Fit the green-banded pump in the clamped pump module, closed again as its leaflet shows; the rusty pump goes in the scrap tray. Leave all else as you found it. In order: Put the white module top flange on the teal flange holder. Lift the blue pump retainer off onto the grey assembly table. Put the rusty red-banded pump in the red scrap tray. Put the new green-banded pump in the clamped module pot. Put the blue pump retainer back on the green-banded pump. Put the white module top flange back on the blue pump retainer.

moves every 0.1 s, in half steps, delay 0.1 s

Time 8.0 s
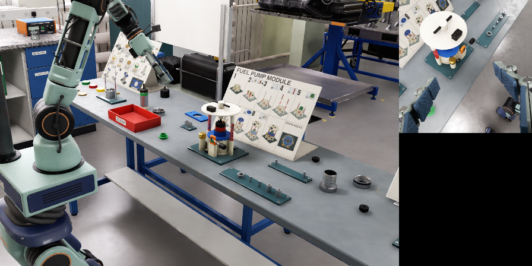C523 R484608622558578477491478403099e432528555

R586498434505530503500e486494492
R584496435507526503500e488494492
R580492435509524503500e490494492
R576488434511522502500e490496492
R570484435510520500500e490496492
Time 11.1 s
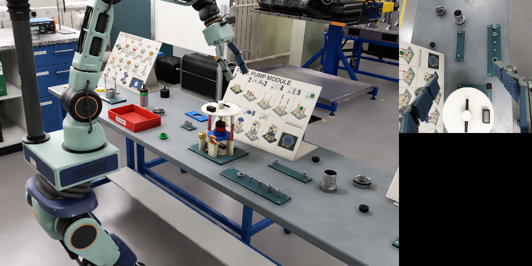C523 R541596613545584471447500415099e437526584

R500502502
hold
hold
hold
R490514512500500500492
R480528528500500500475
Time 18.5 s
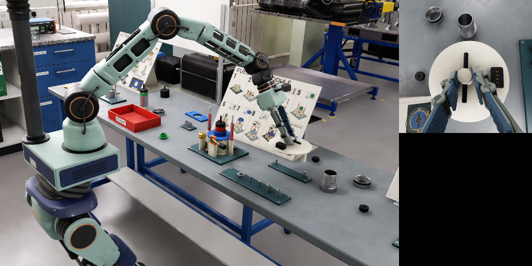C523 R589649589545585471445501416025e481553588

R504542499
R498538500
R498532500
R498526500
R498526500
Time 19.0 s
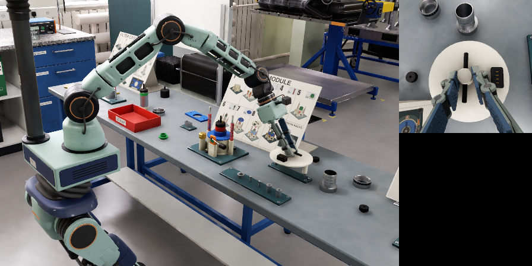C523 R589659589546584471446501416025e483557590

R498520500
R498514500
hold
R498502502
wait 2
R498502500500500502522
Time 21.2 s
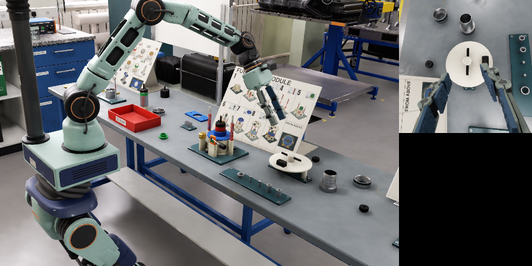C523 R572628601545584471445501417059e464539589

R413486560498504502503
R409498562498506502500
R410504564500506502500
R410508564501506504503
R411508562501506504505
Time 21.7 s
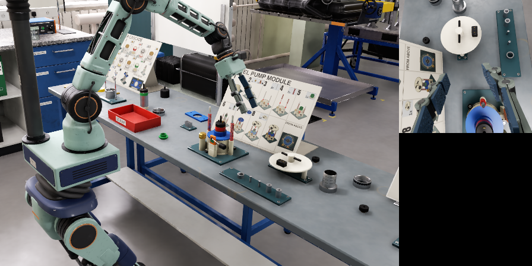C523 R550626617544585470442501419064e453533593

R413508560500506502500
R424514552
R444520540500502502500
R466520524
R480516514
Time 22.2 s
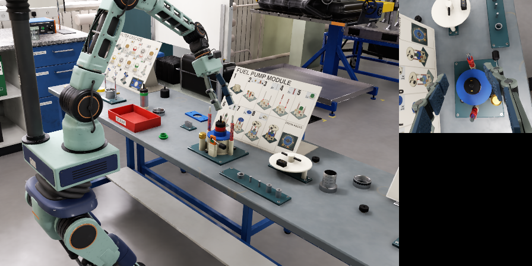C523 R530630630542585468439501421067e445531596

R489510508
hold
hold
hold
R500522500
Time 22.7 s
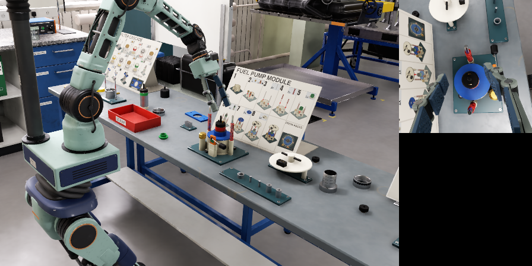C523 R528632631541585468439500421067e445532597

R500550500
R500574500
R500586500
R500578498
R500560500500500500500
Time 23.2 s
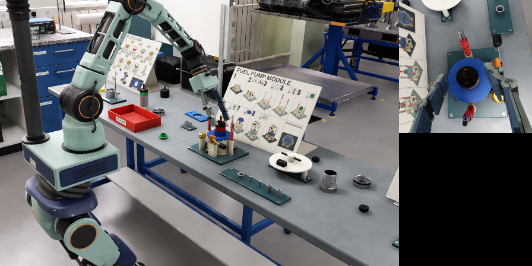C523 R528649631541585468438500421067e450535602

R498538500
R500522502
hold
R500502500
hold
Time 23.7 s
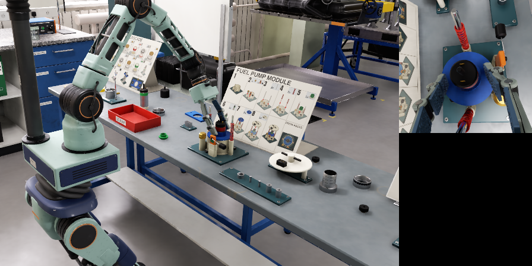C523 R528656631541585468438500421067e453539606

R500500500500500500460
R500500500500500500460
R500500500500500500460
R500500500500500500460
R502500502500500500460
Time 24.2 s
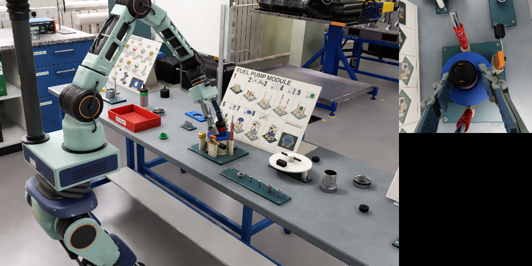C523 R528656631541585468438500421049e453539606

R502500502500500500490
R502492502500500500490
R502478502500500500490
R502452502
R500430500
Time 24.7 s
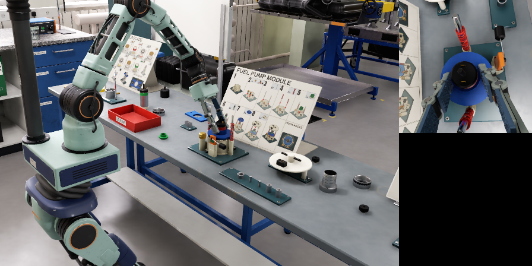C523 R528653631541585468438500421048e452538606

R500416500
R500408500
R500416498
R500434498
R500456500
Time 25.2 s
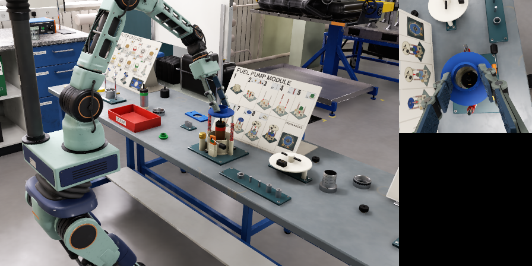C523 R528629631541586468438500421048e444531597

R500474500
R500488500
R500496500
hold
hold
R488500510500492500500
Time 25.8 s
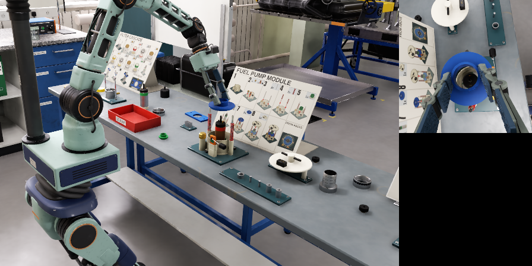C523 R528626631541585468438500421048e444531596

R474500523500484500500
R457500534500476500500
R449502543500468500500
R441502549500466500500
R439502549500466502500
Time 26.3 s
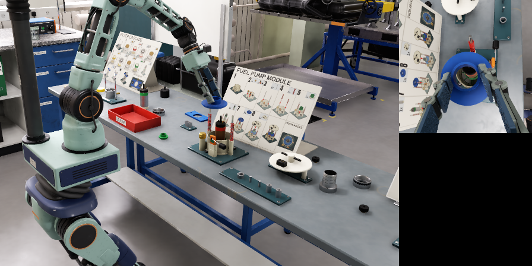C523 R518626640547585477456500410048e436527593

R441504549500464502500
R441510549500464500500
R440524551500464500500
R441540549500464502500
R450564541500470502500
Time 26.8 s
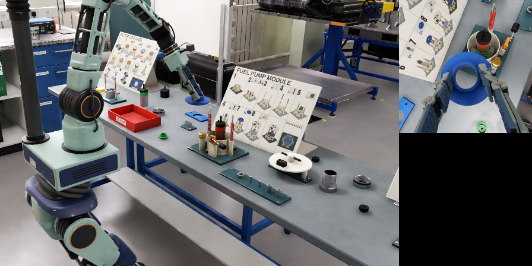C523 R502630653552585494489499401048e430526591

R465586530500478502500
R479600518500488502500
R491604506
R498600500502498500500
R500596500
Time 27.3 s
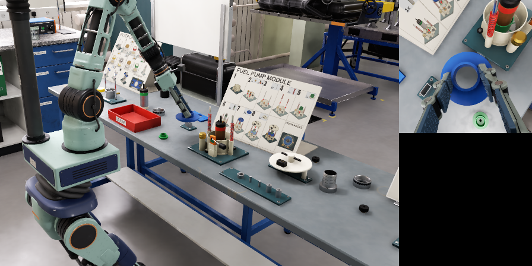C523 R495652659552586500502499400048e436530601

R500576500
R500554500
R500532498
R500518500
hold
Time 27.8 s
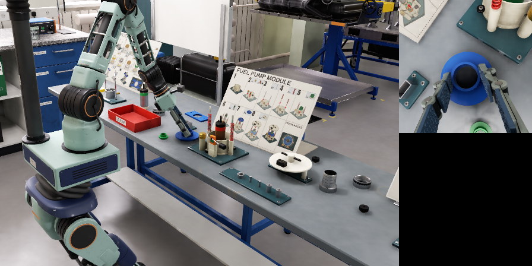C523 R495671659552585501503499400048e441537613

hold
hold
R500500500500500500520
hold
hold
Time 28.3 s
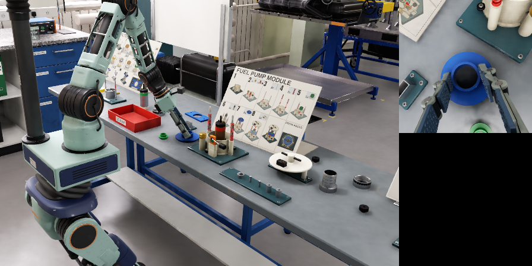C523 R495672659552586501503500400055e441538614

hold
R502496500
R502476498
R502452498
R510424490
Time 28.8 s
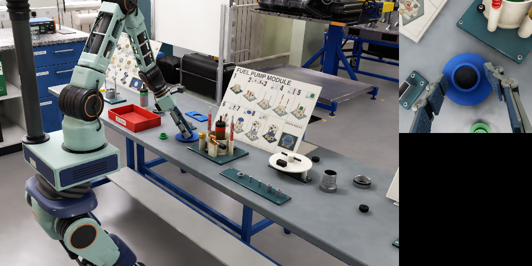C523 R495668659552585501503500400068e440535610

R520404484
R525392479
R527394479
R532396476498506500500
R538402471498512500495
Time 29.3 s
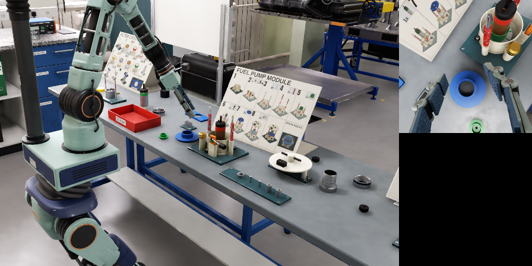C523 R501641654552586502503500400068e432526591

R543426464500522500500
R546456462500534500492
R546478462500540500500
R543492466500540500500
R541500467500538500495
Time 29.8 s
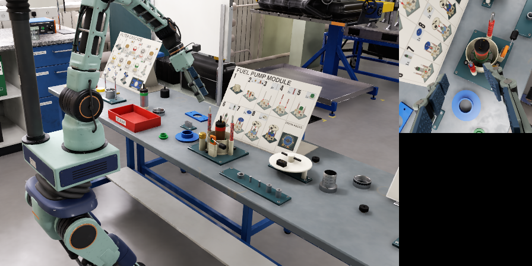C523 R512627644549586488476500403060e434526590

R541504467500538500493
R543506466500538500500
R543508464500536500500
R539514467500530500500
R535518470500520498500
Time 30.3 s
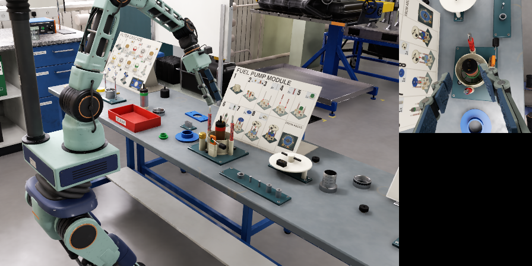C523 R524628635541587472444500417053e443530596

R527516479500510498500
R514510487
R505504495
hold
hold
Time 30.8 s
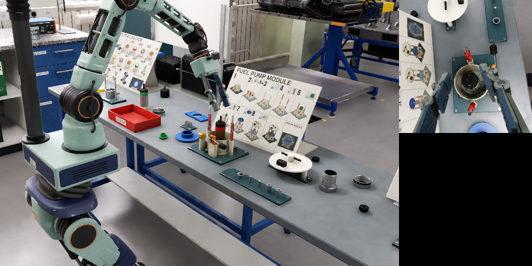C523 R529631631540586469438500421053e445531597

R500520502
R500544502
R500568500
R500578500
R500568500
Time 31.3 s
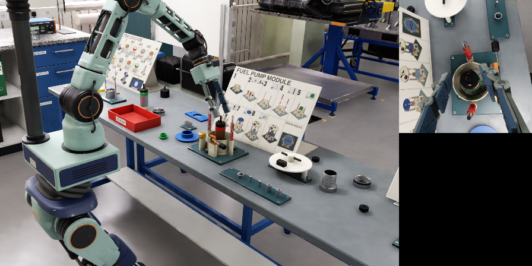C523 R529642631540586469438500421053e449535601

R500550500
R500532500
R500518500
R500508500
hold
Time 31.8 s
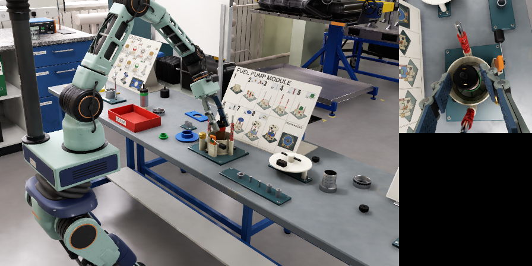C523 R529652631540586469438500421053e452537604

hold
R500500500500500500460
R500500500500500500460
R500500500500500500460
R500500500500500500460
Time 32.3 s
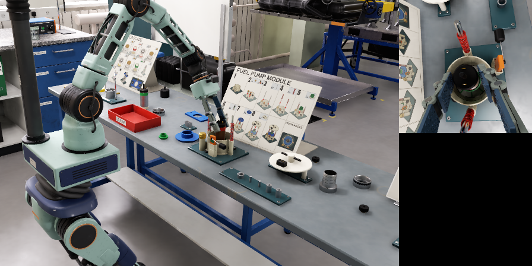C523 R529653631540586469438500421039e452537604

R500500500500500500490
R500500500500500500490
R500488500500500500490
R500470500
R500444500
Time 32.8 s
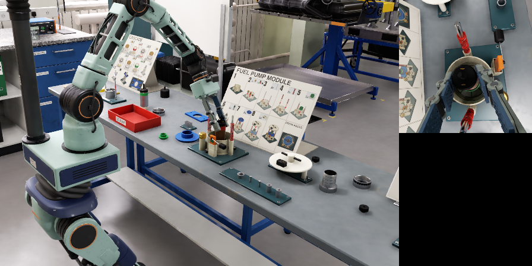C523 R529650631540586469438500421039e451536603

R500420500
R500408500
R500406500
R500410500
R500410500
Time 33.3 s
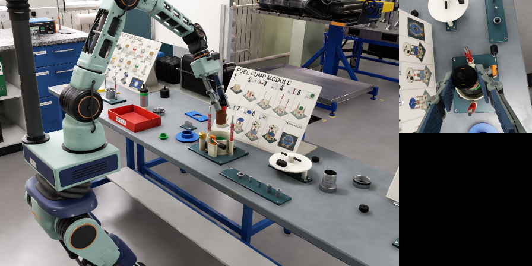C523 R529629631540586469438500421039e445531597

R500424500
R500444500
R500464500
R500478500
R500486500
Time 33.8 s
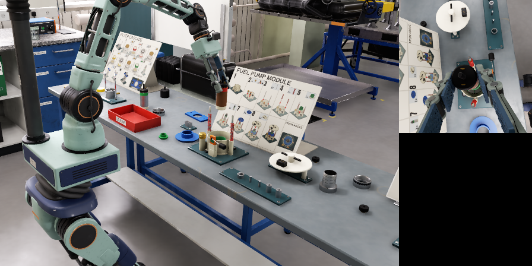C523 R529613631540586469438500421039e441529593

hold
hold
hold
R482500513500492500500
R462500527500484500500
R438496543500478500500
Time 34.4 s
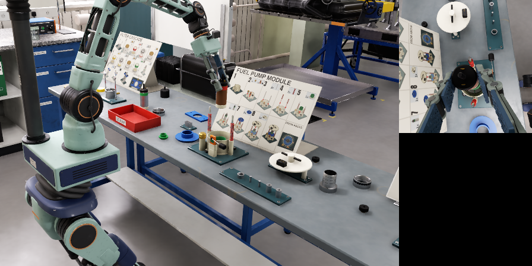C523 R528612632540586470440500420039e440528592

R422496556500472500500
R415498561498468500500
R413498562498466502500
R413500562500468502500
R413498562500468502500
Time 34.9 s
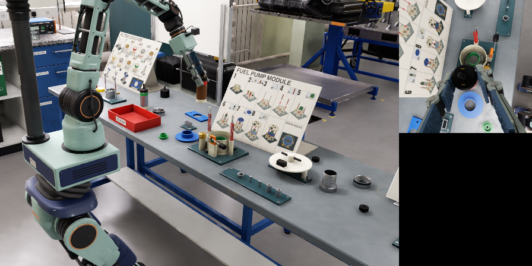C523 R507612647548586481464500407039e430525588

R414498564500466502500
R416498563500466502500
R413500562500468500500
R413498562502468500500
R413498562502466502500
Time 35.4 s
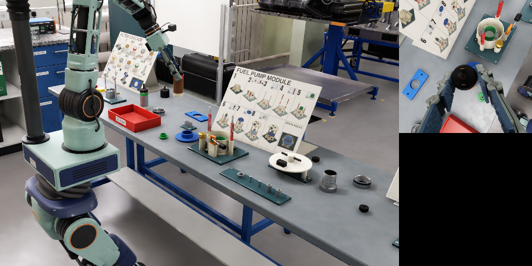C523 R481612666551586498497500400039e423524586

R413498562500466502500
R414500564500466500500
R412500564500466500500
R413500562500466502500
R415502561500468502500
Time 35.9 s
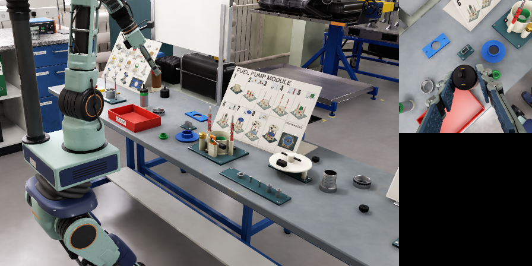C523 R459612681549586513527500404039e421524589

R417518559500468500500
R422536556502470500500
R440564543502476502500
R458584530500484502500
R478598516500490500500
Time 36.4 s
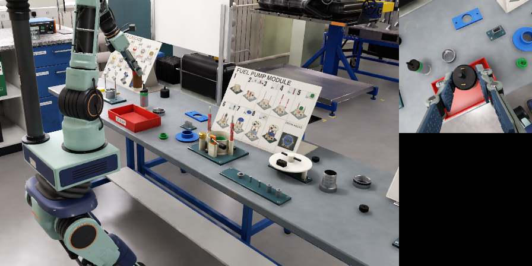C523 R438623697543586527553500415039e422528601

R491602506
R498604498
R502598498500500502500
R500578498
R502554498
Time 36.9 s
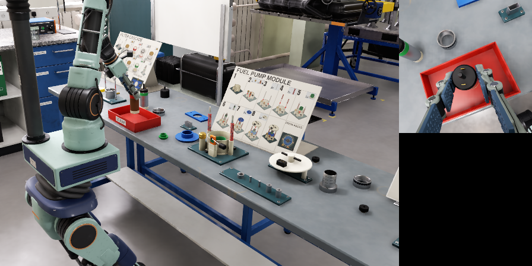C523 R435648699542586528556500417039e424533612

R502532498
R502518498
hold
hold
R500500500
